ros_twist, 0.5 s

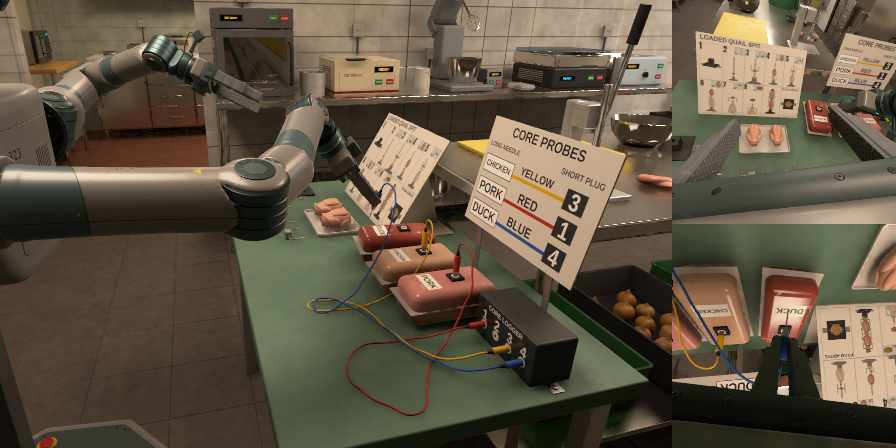R 770 162 927, 60 18 -78, -4 98 19, 11. L 513 426 1109, 88 -13 -45, 4 -94 35, 128. Camera 508 -879 1309, 15 91 -39, 99 -16 1

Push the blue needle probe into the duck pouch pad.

right_twist: {linear: {x: 0.127, y: 0.035, z: -0.017}, angular: {x: -0.23, y: -0.45, z: 0.37}}
right_gripper: {position: 0.000}
left_twist: {linear: {x: 0.000, y: 0.000, z: 0.000}, angular: {x: 0.00, y: 0.00, z: 0.00}}
left_gripper: {position: 0.128}
